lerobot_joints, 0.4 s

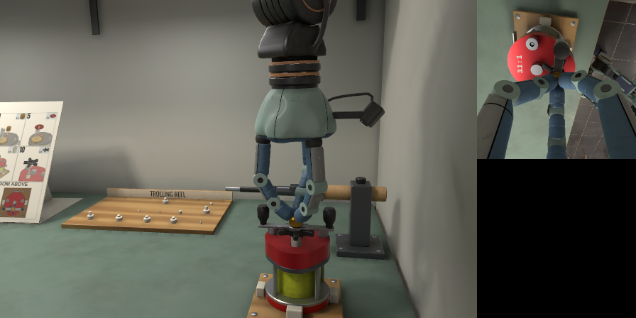R joints 26 22 105 6 44 158, 416 -210 148, 1 -1 -100, -99 13 -2, 4, tips 0 -8 145, 10 5 146, -9 6 146. Torso joints 248. Base. Camera -31 -373 309, 86 47 -20, 47 -88 -3
{"j1.pos": 26.1, "j2.pos": 21.6, "j3.pos": 105.0, "j4.pos": 5.7, "j5.pos": 44.4, "j6.pos": 157.5, "grip.pos": 3, "thumb_x.pos": 0.0, "thumb_y.pos": -8.0, "thumb_z.pos": 145.2, "index_x.pos": 9.9, "index_y.pos": 5.4, "index_z.pos": 145.8, "middle_x.pos": -8.6, "middle_y.pos": 5.8, "middle_z.pos": 146.1, "t1.pos": 247.5, "forward.pos": 0.0, "left.pos": 0.0, "turn_left.pos": 0.0}

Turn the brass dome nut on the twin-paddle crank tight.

{"j1.pos": 26.0, "j2.pos": 22.0, "j3.pos": 104.5, "j4.pos": 5.4, "j5.pos": 45.0, "j6.pos": 163.7, "grip.pos": 0, "thumb_x.pos": 0.0, "thumb_y.pos": -5.3, "thumb_z.pos": 144.2, "index_x.pos": 3.1, "index_y.pos": 1.9, "index_z.pos": 143.0, "middle_x.pos": -1.4, "middle_y.pos": 1.1, "middle_z.pos": 142.6, "t1.pos": 247.4, "forward.pos": 0.0, "left.pos": 0.0, "turn_left.pos": 0.0}
